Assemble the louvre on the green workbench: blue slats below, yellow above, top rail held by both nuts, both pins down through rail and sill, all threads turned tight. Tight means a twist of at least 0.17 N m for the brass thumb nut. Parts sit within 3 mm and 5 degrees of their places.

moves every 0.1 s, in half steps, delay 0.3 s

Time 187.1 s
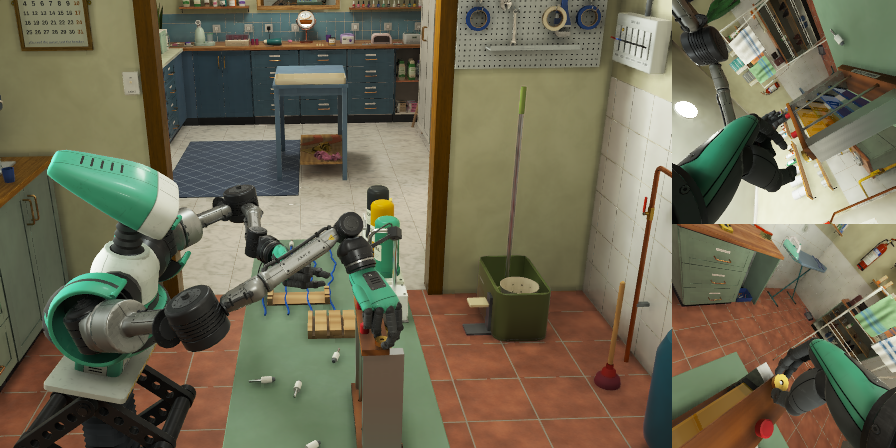C521 R524675547500600500552500415021t515527624i524561626m506564626r490543556l478541551e437656533 L492676613597509476524502597015t514474624i515431625m506457574r490460566l479461560e433672730

R498500501501454502500t500495500i500506500m500505500r500499501l500499501
R498500501501416502500t500494500i500511499m500507500r500499502l501498503
R497500500503392500500t500497500i499510499r500498506l500498505e455522426
R497500500502386499500i499505500r500499504
R498498501502386499500i499500500r500497504l500500502
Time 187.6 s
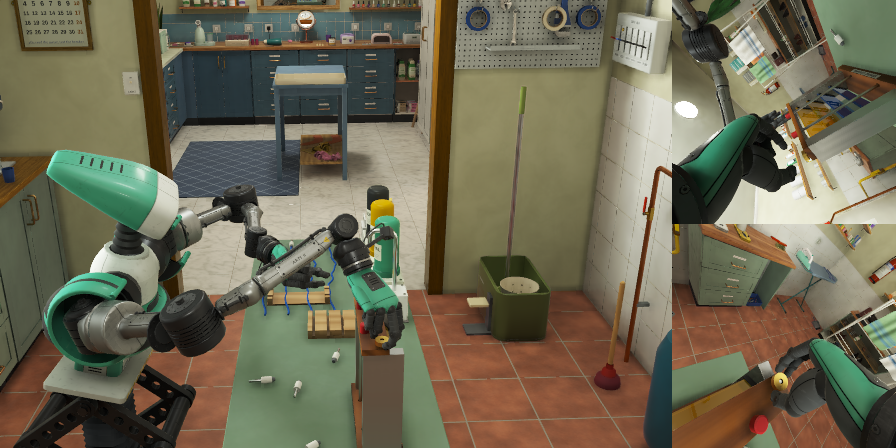C521 R523675548499600500575501434032t515522624i525568626m506570626r490542557l478540552e434658527 L492676613597509476524502597015t514474624i515431625m506457574r490460566l479461560e433672730

R500498503502386499500r500498503l500501503
R501498502502386499500i500499500r500499503
R500498500502394499500r500500502
R500498500502430499500l501500501
Rr500501502l501499502
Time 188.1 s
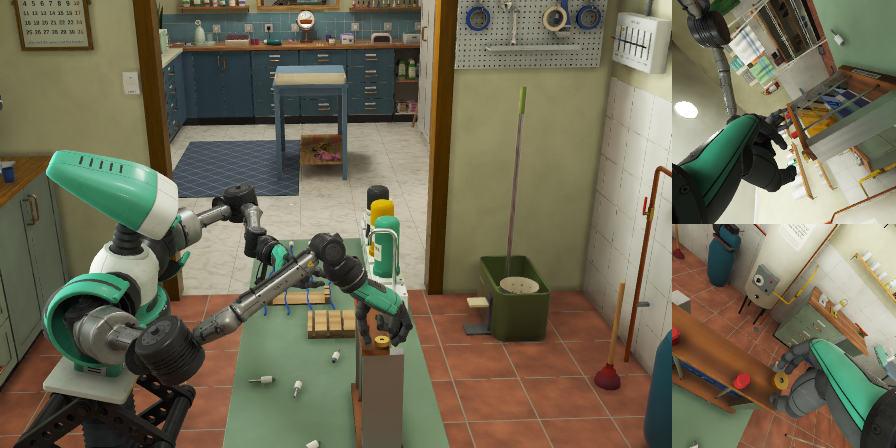C521 R523675548499600499597501525037t515521624i524572625m506573626r490539563l478540557e428664518 L492676613597509476524501597015t514474624i515431625m506457574r490460566l479461560e433672730

Rl500499501
Rl500499501
Rt500502500i500498500m500496499
R502500499t500505500i500495500m500494499
R502500499500502500500
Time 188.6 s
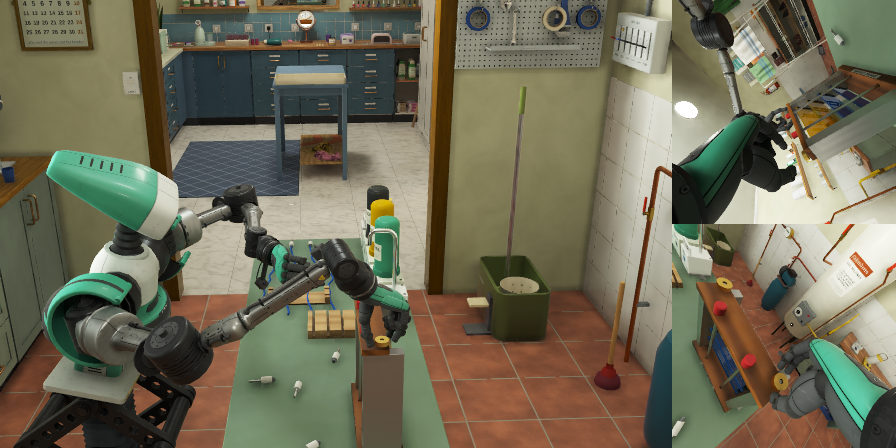C521 R523675548499600500584500554037t515521624i524572625m506573626r490540566l478539559e431665520 L492676613597509476524501597015t514474624i515431625m506457574r490460566l479461560e433672730

Rt500504500i500495500m500495500
R498500501500500500500t500504500i500495500m500496500
R498500501500498500500i500495500m500496500
R500500500500504500500t500499500i500495500m500495500
R500500500500534500500t501504499i500498499m500498499e484494485
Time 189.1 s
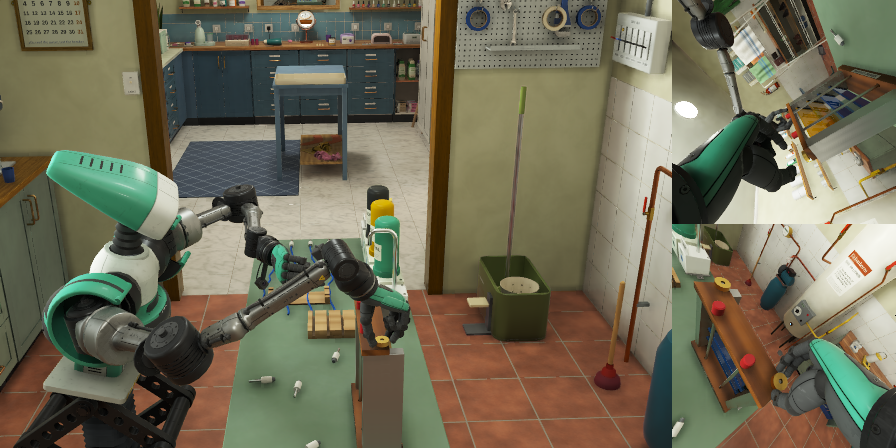C521 R523675547499600500585500553025t515526624i524566625m506565625r490540566l478539560e431665520 L492676613597509476524501597015t514474624i515431625m506457574r490460566l479461560e433672730

R499500498500566500500t502516496i499494498m500494497r500500498l500501498
R497500500500586500500t503528491i498490496m500490495r500500497l501500497
R498498501500584500500t503529489i498487495m499487494l501501497
R501498502500556500500t503528489i497485495m499486494r500500497l501501497
Rm499485494r500500497
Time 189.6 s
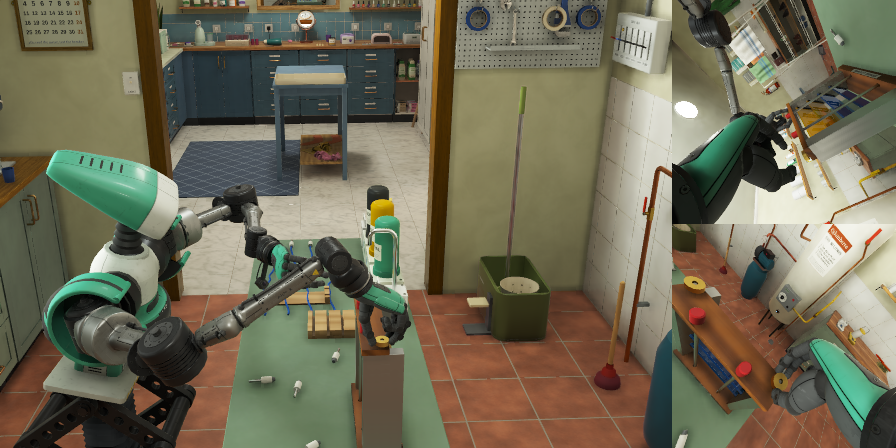C521 R523675547499600500598501518020t515529624i524564625m506564625r490540564l479539558e428664517 L492676613597509476524501597015t514474624i515431625m506457574r490460566l479461560e433672730

R500498500t505528489m500486494l500500498
Rr500500497l500500498
R500498500500506500500
R500498500500534500500r500501497l500501498
R500498500500558500500e509480516
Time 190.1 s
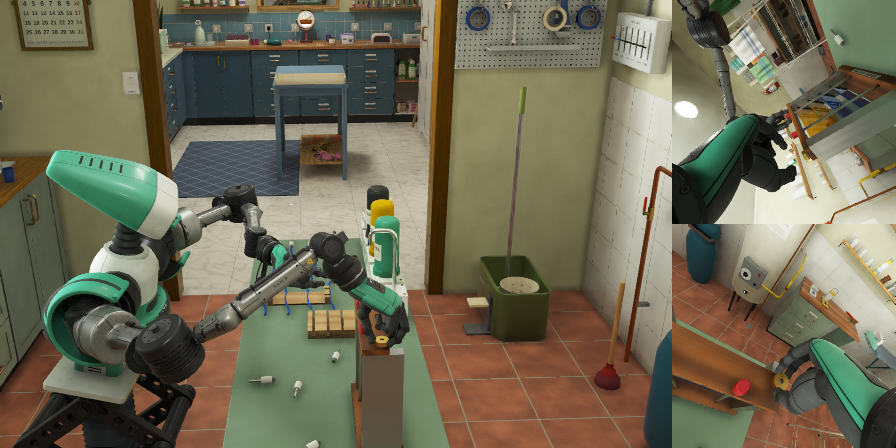C521 R523675548499600500600501494019t514529624i524563625m506564625r490540560l479540554e428663518 L492676613597509476524501597015t514474624i515431625m506457574r490460566l479461560e433672730

R500498500499548498500
Rr499501498l500501498
R499498498500504500500
hold
R499498498500506500500t507528489r500502499
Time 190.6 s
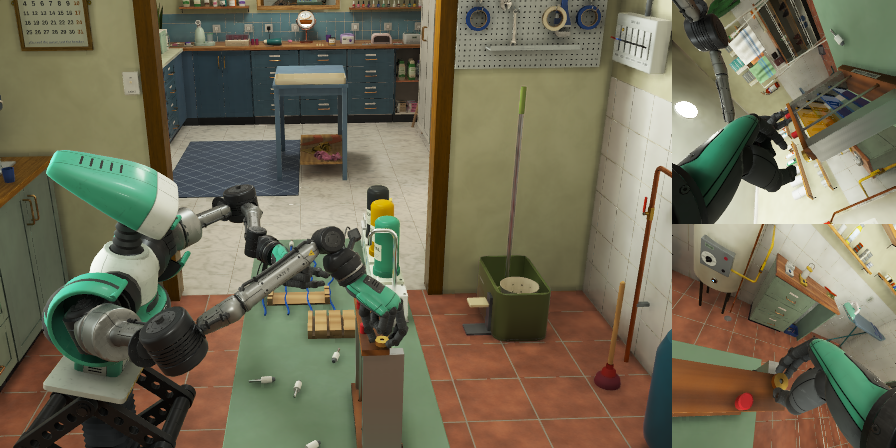C521 R523675548500600500594500465019t513529624i523563625m506564625r490541557l479541552e429660520 L492676614597509476524502597015t514474624i515431625m506457574r490460566l479461560e433672730

R500498500500532500500
R500498500500558500500
R500498500500548500500
R499498498500522500500
hold
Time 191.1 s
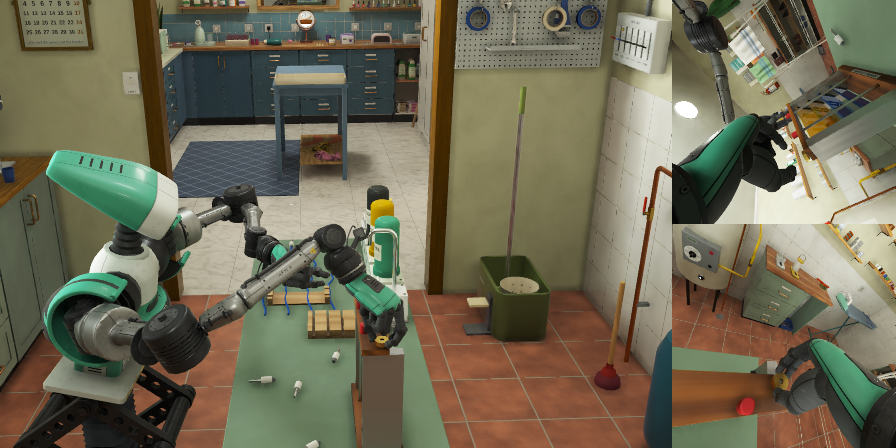C521 R523675548500600500585501447019t512529624i524563625m506564625r490543556l478542551e431659523 L492676613597509476524501597015t514474624i515431625m506457574r490460566l479461560e433672730

Rt510528489m499485493
R499498498498506501500
R499498498498534501500
R499498498500558500500t511529489m500485494
R500498500500548500500m501488495
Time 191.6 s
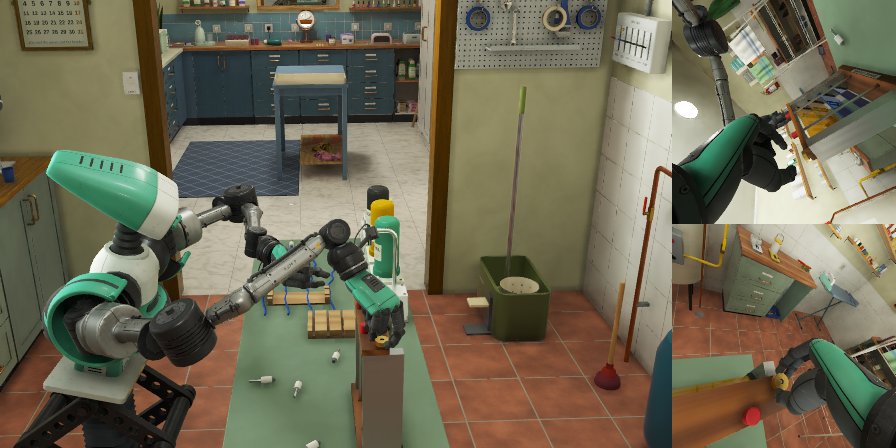C521 R523675548499600500577500437019t511529624i524563625m505563625r490543556l478542551e432658525 L492676613597509476524501597015t514474624i515431625m506457574r490460566l479461560e433672730

R500498500500522500500
Rm500486494
hold
Rt508522493i498490497m499489496
R497498500498502501500t503508498i499497499m500496499
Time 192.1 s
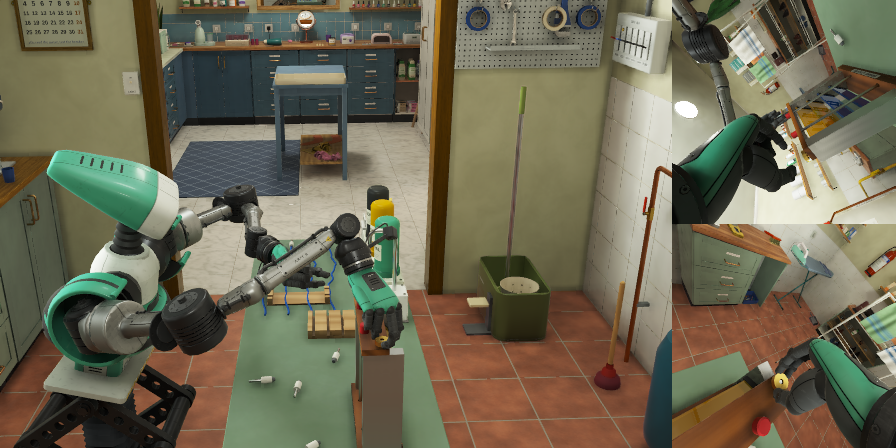C521 R523675548500600500558500419019t512529624i524562625m507564625r490543556l478542551e436657531 L492676613597509476524501597015t514474624i515431625m506457574r490460566l479461560e433672730

Rt500499500i500501500m500501500
R497500500500502500500t500499500i500501500
Rt500498500i500502500m500502500
Rt501498500i500502500m500502500
R500498500500492500500t501495500i500506500m500506500r500499501l500499501e494492495
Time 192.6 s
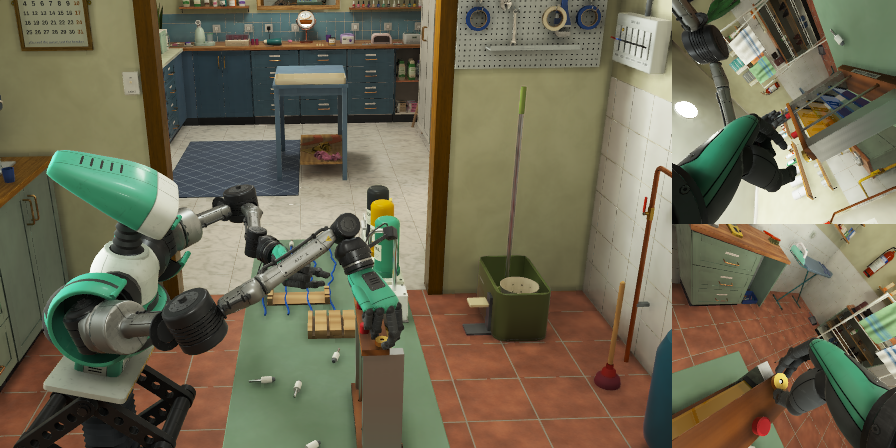C521 R523675548500600500558500418023t512527624i524564625m506565625r490543556l478542551e436657532 L492676613597509476524501597015t514474624i515431625m506457574r490460566l479461560e433672730

R500500500500456500500t502494500i499508500m500506500r500499502
R499498498500416500500t502496500r500498506l501498505
R496500498501392502500i500503500r500499504l500499504
R497498500503386500500t501500500r500497504l501499506
R500500500502386499500r500499505e474528462
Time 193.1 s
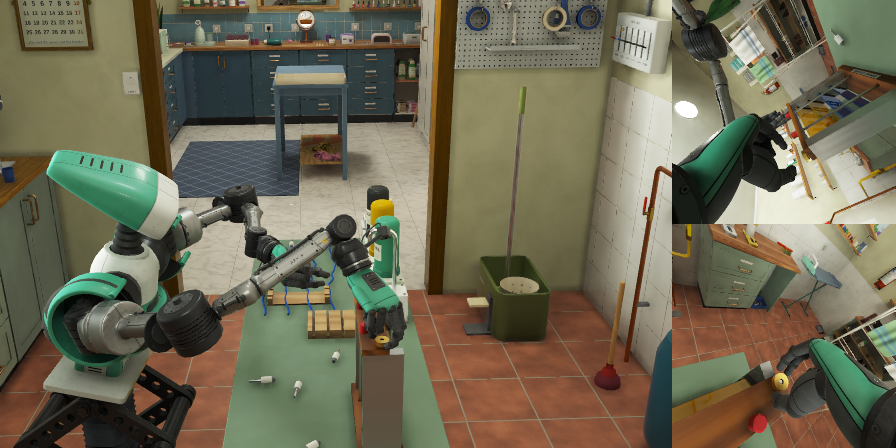C521 R523675548499600500578500438036t513521624i524572625m506572625r490542558l478541552e432658525 L492676614597509476524502597015t514474624i515431625m506457574r490460566l479461560e433672730

R500500500500394497500l501499504
R500498500500430497500t501500500l500500502
Rr500500502l500500501
R500498500r500500501
hold
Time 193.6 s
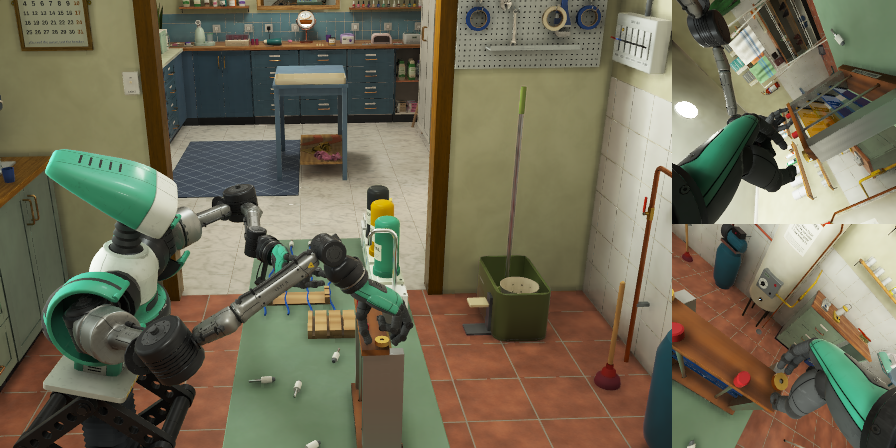C521 R523675548499600500598501521036t514521624i524573625m506572625r490540565l479539559e428664517 L492676613597509476524501597015t514474624i515431625m506457574r490460566l479461560e433671730

Rt500502500i500497500m500497500
R502500499t500504500i500495500m500495500
Ri500495500m500495500
Rt500504500i500495500m500495500
Rt500503500i500495500m500495500
Rt500503500i500495500m500495500
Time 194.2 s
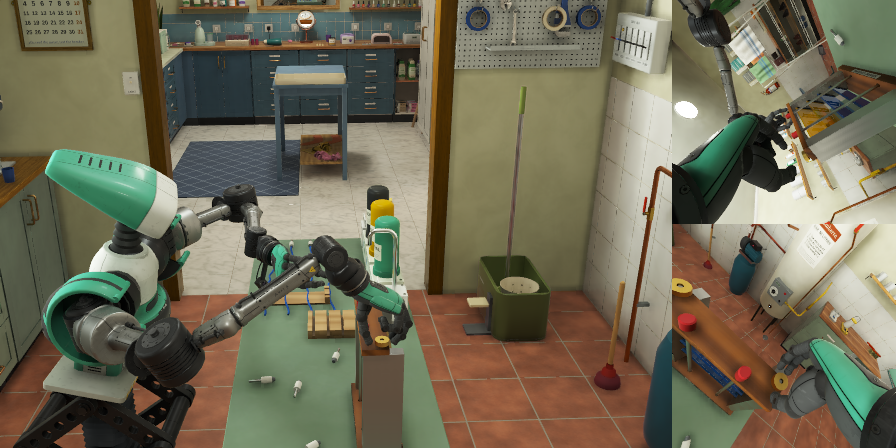C521 R523675547500600500597500523031t515524624i524569625m506569625r490540566l479539559e428664518 L492676613597509476524501597015t514474624i515431625m506457574r490460566l479461560e433671730

Rt500499500i500495500m500495500
Rm500500499
R499500498500504500500t501514497i498493498m500493497r500501499l500500499
R497500500500532500500t503529490i497487495m499486493r500500497l500500497
R497500500500564500500t504534486i497484493m499483492l501500497
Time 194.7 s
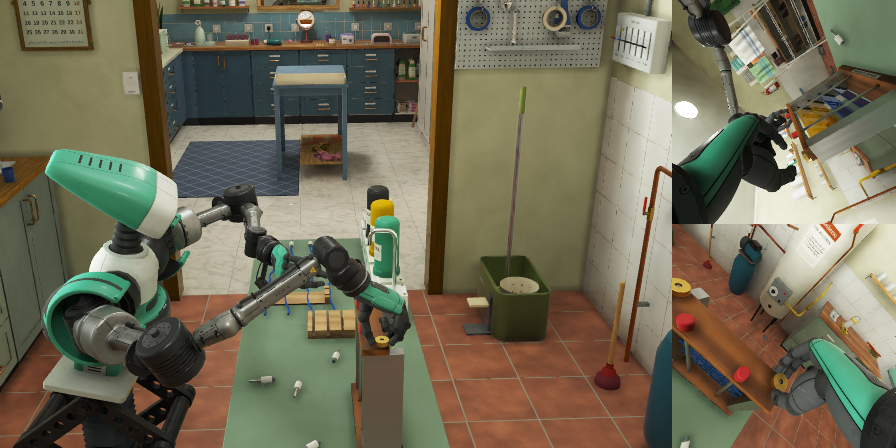C521 R524675547500600500597500523023t515525624i524563626m506563626r490540566l479539559e428664518 L492676613597509476524501597015t514474624i515431625m506457574r490460566l479461560e433671730

R499498498500582500500t504526490i498487494m499487494r500500497e506476511
R500498497500580500500t507527490i498486495m500485494r500500497l501501498
R499498496500552500500t510531488i497486495m499482492r500500497l501500498
R498498497500522500500t513535485i497485494m499480490r500500497l500500498
Rt515536484i496484494m498479490r500500497l500500498
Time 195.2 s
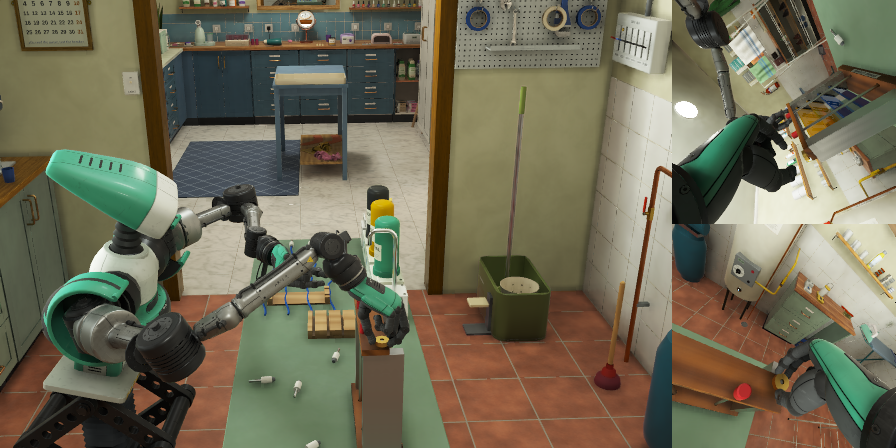C521 R524676548500600500595500469018t508529623i524560624m507564625r490540562l479540556e428661519 L492676614597509476523502597015t514474624i515431625m506457574r490460566l479461560e433672730

Ri496484493m498479489l500500498
R498498497500506500500t516536483r500501498l500501498
R499498496500528500500
R499498496500548500500t516536483i496482492m504483492r499501498l500501499
R499496496500540500500
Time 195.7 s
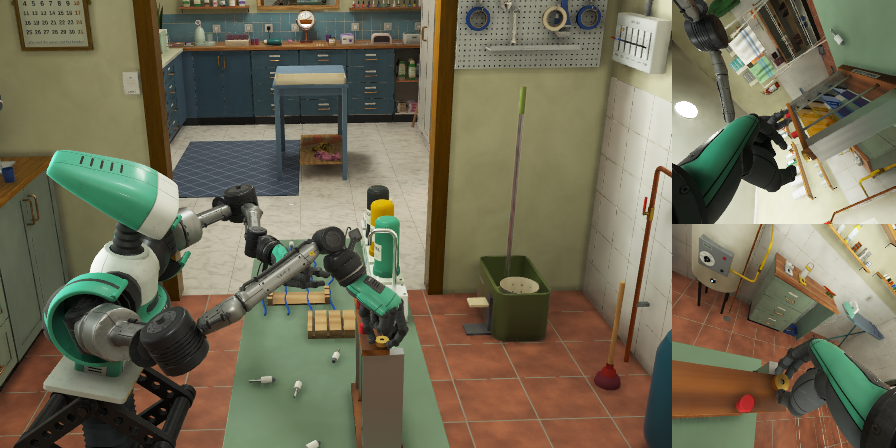C521 R524676548500600500593500464016t508530623i524561625m501561624r491540558l479540553e429660520 L492676614597509476524502597015t514474624i515431625m506457574r490460566l479461560e433672730

hold
Rt517536483i496480491m501484492r500502499l500501499
R498498501498502501500
hold
hold
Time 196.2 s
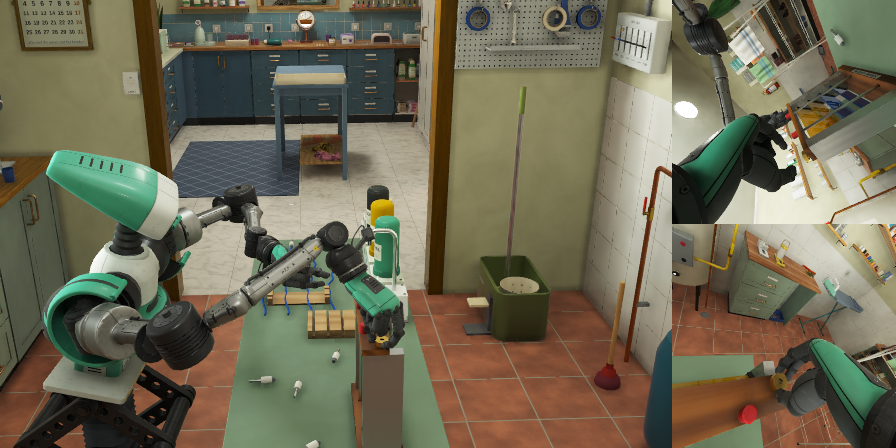C521 R523676547500600500583500444017t509530623i524562625m506561624r490542556l478541551e431659523 L492676613597509476524501597015t514474624i515431625m506457574r490460566l479461560e433672730

hold
Rt518536483i497479491
Rt510520494i498489496m500492496
R500498503501504502500t499500500i499500500m500499500
Rt499499500i499501500m500501500
R500498503500502500500t500499500i499502500m500501500
Rt502498500i500502500m500501500
Rt502498500i500502500m500502500
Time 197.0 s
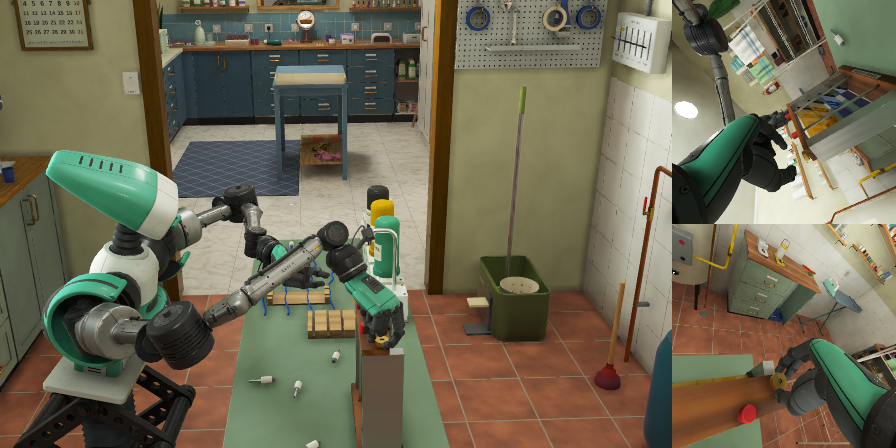C521 R523675547499600500582501443020t508528623i524564625m506562625r490543556l478542551e432659524 L492676613597509476524501597015t514474624i515431625m506457574r490460566l479461560e433672730

R501488502t504492500i500509500m500509500r500500503l501498502
R501470502t504492501i500510500m500512500r500499504l501498503
R499454506500494500500t504495501i500507500m500509500r500498507l501498506
R497450517500484500500i500502500m500503500l500499505e501474514
R497460530500474500500t502500500i500499500r500500504l500499503
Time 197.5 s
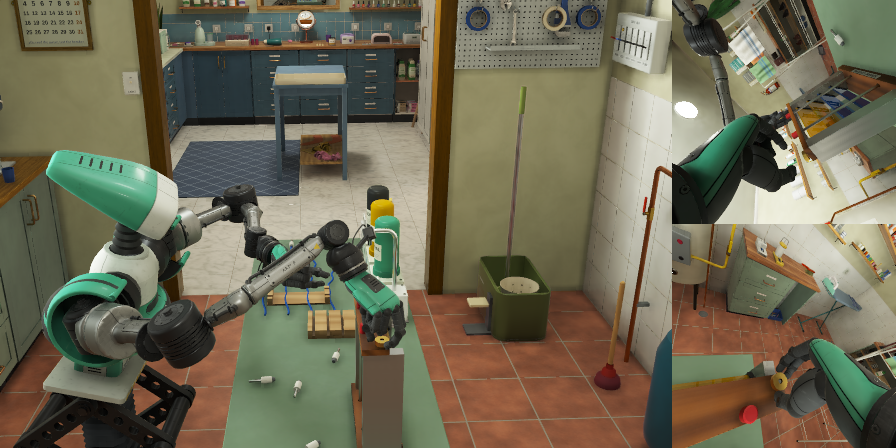C521 R524674548499600500582500443031t511523623i524570625m506568625r490542557l479541552e432658525 L492676613597509476524501597015t514474624i515431625m506457574r490460566l479461560e433672730

R498478538500466500500r500500502l500500502
R498494544500460500500t501500500r500500502l500500502
R499500546500458500500
R499498546502460499500
R497498547502460499500r500499501
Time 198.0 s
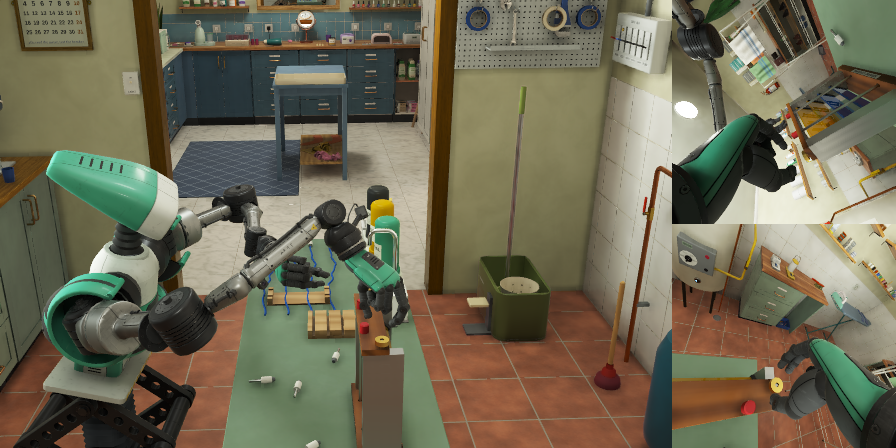C521 R523665554499600500592501460039t514520624i524574625m506574625r490541564l479539558e432655527 L492676613597509476524501597015t514474624i515431625m506457574r490460566l479461560e433672730

R496498545500460500500
R497498547500458500500
R499498546501460502500
R499498546503460500500e508500511
R498498544502460499500e507498510
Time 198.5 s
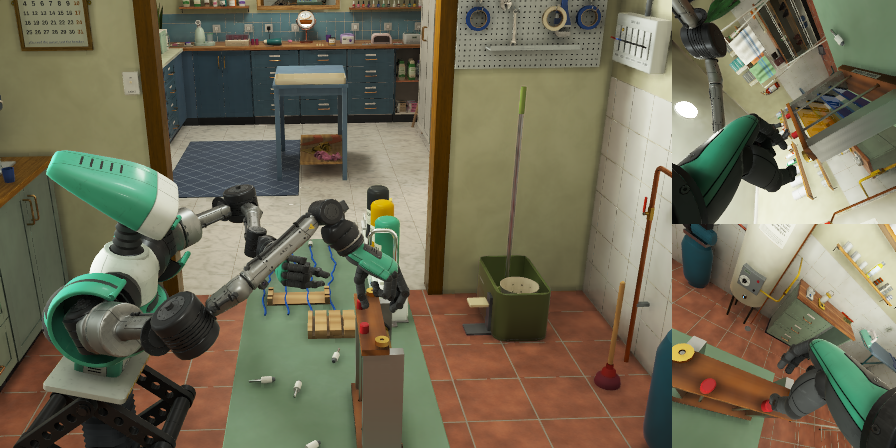C521 R523665566499600500600501495039t515519624i524574625m506574625r490540566l478539559e434657528 L492676613597509476524501597015t514474624i515431625m506457574r490460566l479461560e433672730

R496496545502460499500
R497498547500460500500
R497498547500460500500
R499498546500458500500
R499498546500460500500
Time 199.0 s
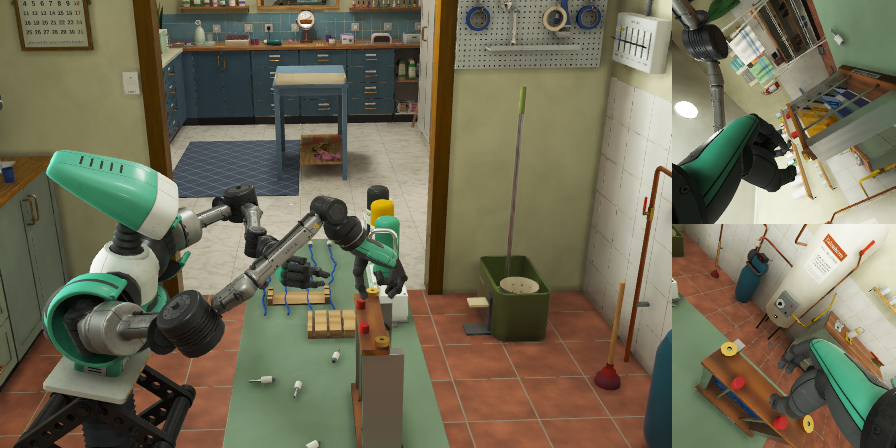C521 R522664577499600501595500531039t515519624i524574625m506574625r490540566l478539559e436657531 L492676613597509476524501597015t514474624i515431625m506457574r490460566l479461560e433672730

R499498546500460500500
R497498547502460499500
R497498547503460500500
R497498547501460502500
R498510541500464500500
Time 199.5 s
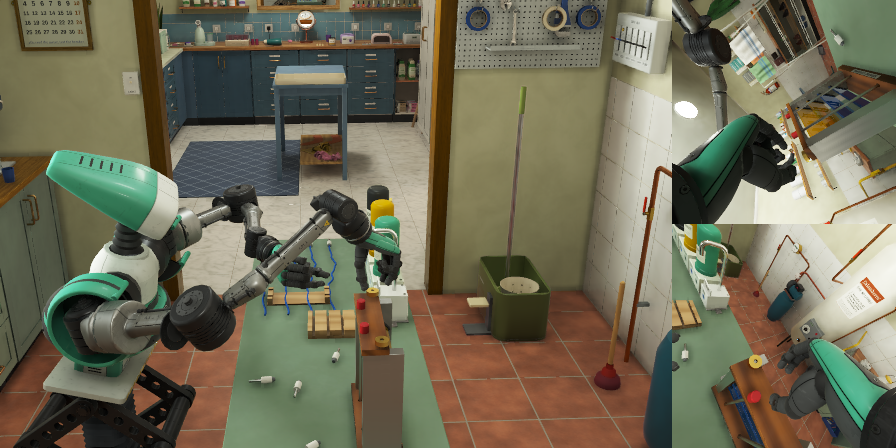C521 R522664589499600500578501563039t515519624i524574625m506574625r490540566l478539559e441658539 L492676613597509476524501597015t514474624i515431625m506457574r490460566l479461560e433672730

R498532531499472498500
R499552518500482500500
R499554506
R500540500e497520480
hold
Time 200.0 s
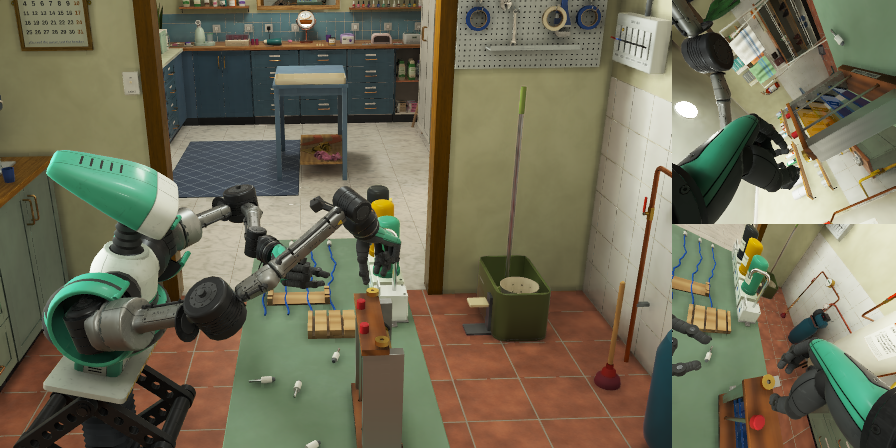C521 R521668600499600500556500583039t515519624i524574625m506574625r490540566l478539559e444661546 L492676614597509476524502597015t514474624i515431625m506457574r490460566l479461560e433672730

R498502501
hold
hold
R500502500t500505500i500495500m500496500
R500504500500502500500
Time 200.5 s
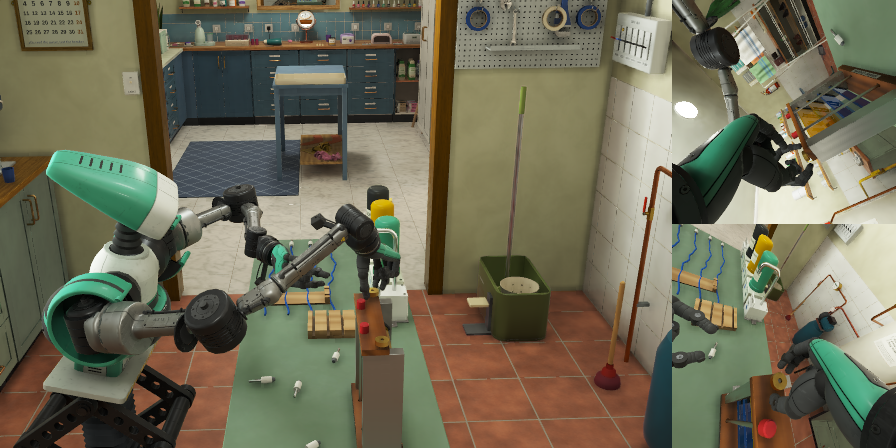C521 R521675600499600501554500584039t515519624i524574625m506574625r490540566l478539559e444663543 L492676613597509476524501597015t514474624i515431625m506457574r490460566l479461560e433672730

R498502501i500495500m500496500
R498500501500498500500t500504500i500495500m500496500
Rt500504500i500495500m500496500
Ri500495500m500496500
Rt500499500i500495500m501496500
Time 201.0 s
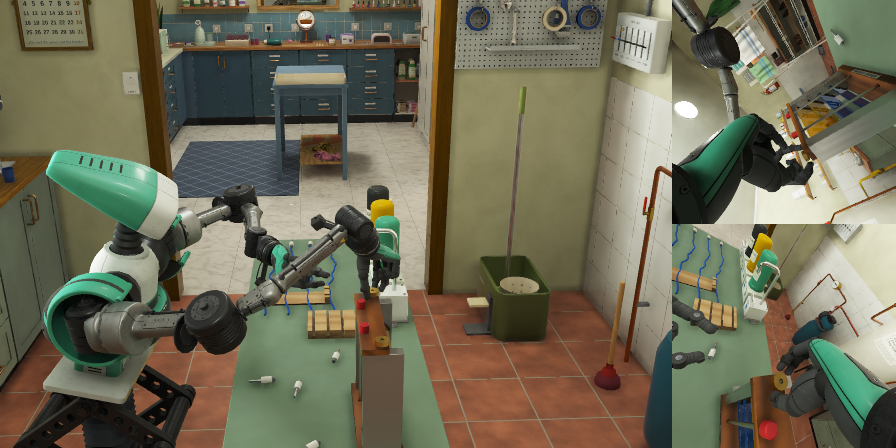C521 R521676600499600501555500584030t515524624i524568625m506570625r490540566l478539559e444664543 L492676613597509476524501597015t514474624i515431625m506457574r490460566l479461560e433672730

Ri500499500m501496500
Rm500496501
R499498498500506500500t501506499i499496499m500498499
R499500498500536500500t502517496i499490497m499494497r500501498l501500498
R499500498500568500500t502524493i498487496m499491495r500500497
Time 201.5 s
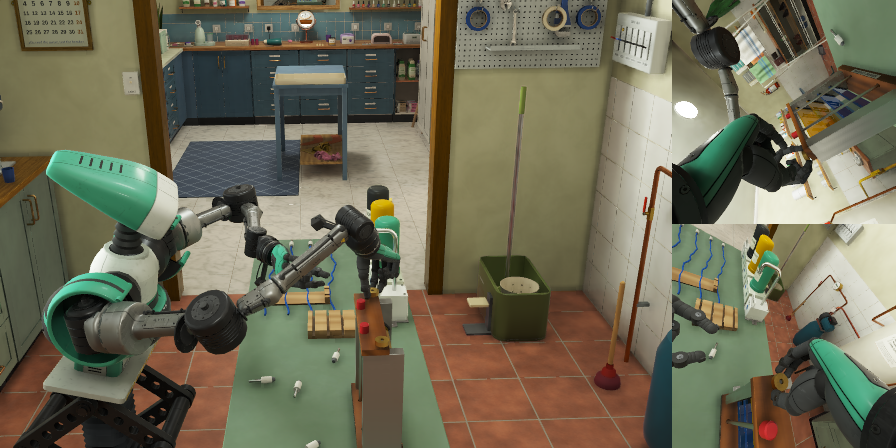C521 R521676600499600501554500584025t515525624i524564626m507564625r490540566l478539559e444664543 L492676613597509476524501597015t514474624i515431625m506457574r490460566l479461560e433672730

R499500498500586500500t503526491i498486495m499489495l501501497
R499498498500584500500t503528489i497485494m500487494r500500497
R502498499500554500500t503531488i497483494m500485493r500500497l501500498e490480493
R502498499500522500500t503529489r500500497l500500498
Rt503527490i497486495m499487494r500500497l500500498
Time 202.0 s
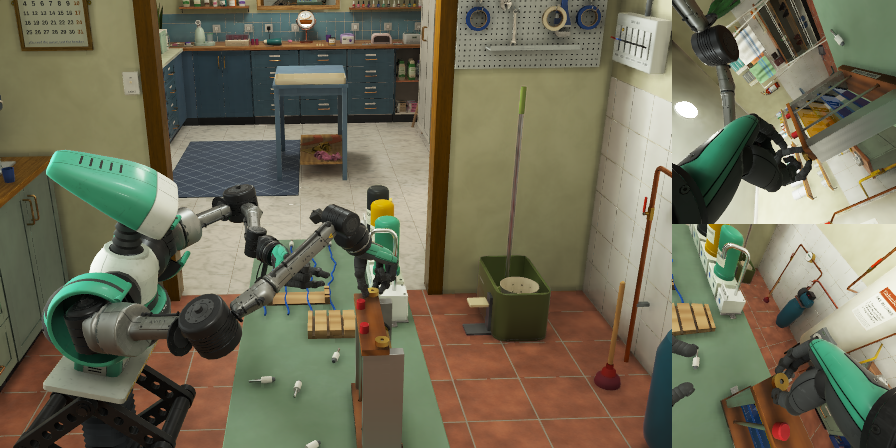C521 R521676600499600501586500551019t515528624i524562625m506564625r490540563l479540557e441662538 L492676613597509476524501597015t514474624i515431625m506457574r490460566l479461560e433672730

Rt504530488i497484494m499485493l500500498
R499498498500506500500t505536484i496482492m499482492r500501497l500501498
R499498498500532500500l500501498
R500498497500558500500l500501498
R500498497500548500500r499501499
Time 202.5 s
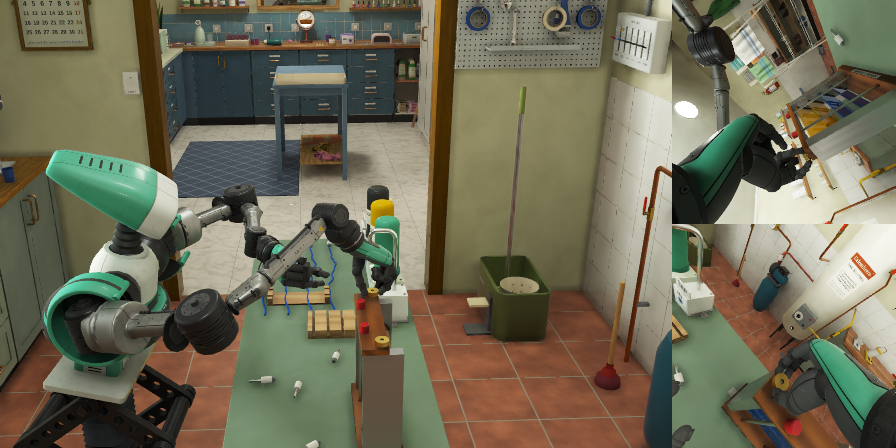C521 R521676600499600501593501536019t515528624i525561625m506563625r491540559l479540554e440660537 L492676614597509476524502597015t514474624i515431625m506457574r490460566l479461560e433672730

hold
hold
Rr500501499l500501499
R499498496500506500500
R500500497500534503500
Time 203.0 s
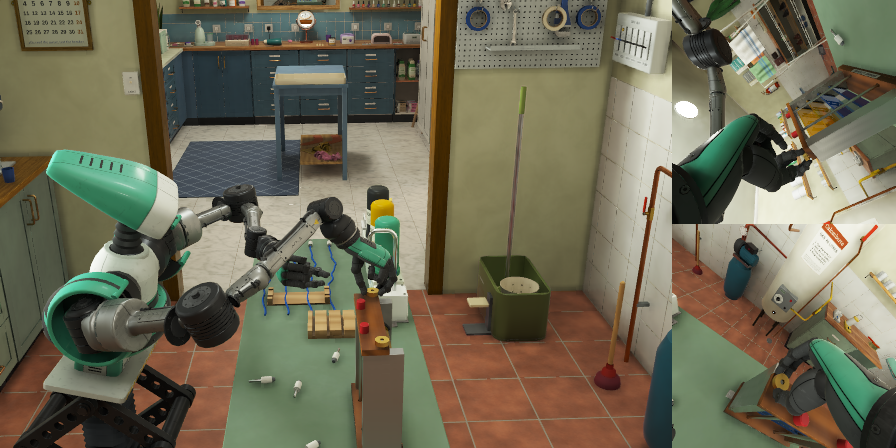C521 R521676601500600501600500508019t513529624i523561625m507564625r490541557l478541551e441658540 L492676614597509476524502597015t514474624i515431625m506457574r490460566l479461560e433672730

R500498497500558503500
R499498498500548500500
hold
R499498496500504500500t512535484m498481491r500501500
hold
